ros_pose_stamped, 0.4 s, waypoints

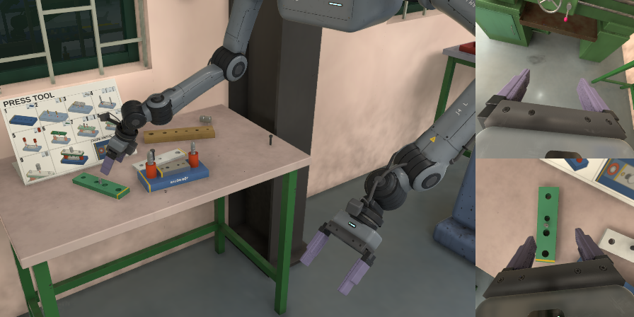R 469 -476 85, 21 -40 -89, -89 -46 -1, 78. L 528 378 195, 73 -13 -67, -17 -98 0, 94. Base. Camera 1185 748 854, -64 -60 -48, -69 73 1
right_pose: {position: {x: 0.4692, y: -0.4757, z: 0.0847}, orientation: {x: 0.829, y: -0.508, z: 0.203, w: 0.120}}
right_gripper: {position: 0.0776}
left_pose: {position: {x: 0.5278, y: 0.3777, z: 0.1948}, orientation: {x: 0.910, y: -0.081, z: 0.405, w: 0.034}}
left_gripper: {position: 0.0940}
base: {forward: 0.0000, left: 0.0000, turn_left: 0.000}

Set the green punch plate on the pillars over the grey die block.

right_pose: {position: {x: 0.5064, y: -0.5015, z: 0.0637}, orientation: {x: 0.779, y: -0.603, z: 0.137, w: 0.105}}
left_pose: {position: {x: 0.5279, y: 0.3775, z: 0.1944}, orientation: {x: 0.910, y: -0.081, z: 0.404, w: 0.035}}
